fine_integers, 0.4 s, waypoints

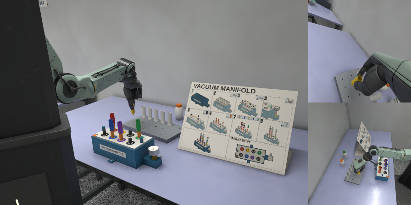R 494 -474 132, 6 -4 -100, 86 -51 7, 4, tips 19 40 148, 21 72 150, 8 54 76, -13 52 67. Base. Camera -722 -107 545, 88 -35 -31, -39 -92 -6
49428,-47393,13184,26733,15197,534,353,1942,4040,14759,2126,7180,14963,848,5427,7557,-1343,5182,6729,0,0,0

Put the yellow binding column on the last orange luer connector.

37422,-40124,17324,27067,14601,585,0,2147,5566,14262,2371,5656,14458,845,5389,7570,-1342,5203,6730,8,0,0
